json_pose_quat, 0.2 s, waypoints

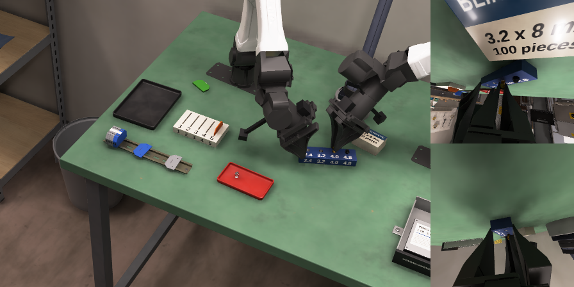R 246 -34 27, -35 62 -71, -87 -49 0, 40. L 196 38 38, 57 -33 -75, 51 86 2, 9. Camera 1478 389 1204, -65 -35 -68, -52 85 6
{"right": {"position": [0.246, -0.034, 0.027], "rotation": [0.195, -0.797, 0.466, 0.330], "gripper": 0.040}, "left": {"position": [0.196, 0.038, 0.038], "rotation": [0.344, 0.252, 0.900, -0.087], "gripper": 0.009}}

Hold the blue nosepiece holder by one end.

{"right": {"gripper": 0.030}, "left": {"position": [0.196, 0.038, 0.037], "rotation": [0.344, 0.252, 0.900, -0.086], "gripper": 0.000}}
